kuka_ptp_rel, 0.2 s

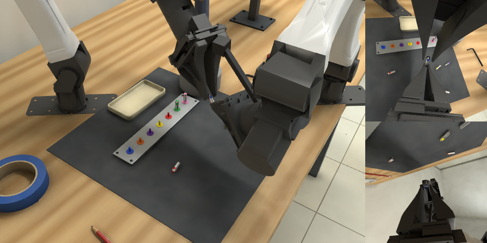R joints 85 -17 134 24 134 39, 182 -8 113, 73 41 -55, -49 87 -1, 18. L joints 38 27 95 78 49 61, 205 5 101, -62 -35 -71, -50 87 0, 7. Camera 728 -98 530, -74 6 -67, 7 100 1

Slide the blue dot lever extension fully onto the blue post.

R: PTP_REL {A1 -0.22, A2 0.00, A3 0.35, A4 -0.53, A5 -0.18, A6 -0.28}
L: GRIP(0.0)
